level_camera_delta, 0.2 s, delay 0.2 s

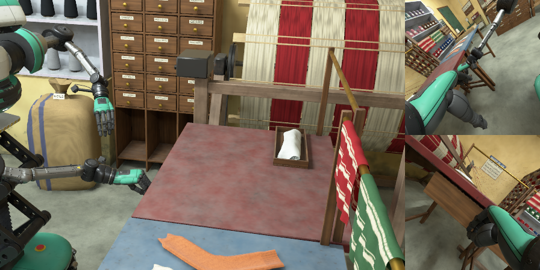R -172 808 1375, 56 83 5, 82 -56 8, 0, tips 15 40 123, 21 51 125, 4 45 123, -13 51 121, -28 53 109. L -386 678 1628, 6 97 -22, -30 23 93, 96, tips 15 12 123, 21 -106 124, 4 -106 125, -13 -106 122, -28 -103 103. Base. Camera 1513, 1 39 92, 100 -3 0

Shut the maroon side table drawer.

R486501502500500501500t501504499i499497499m499505502r500500500l500500500 L501500500500500500500t500500500i500499500m500500500r500500500l500499499 B500500500
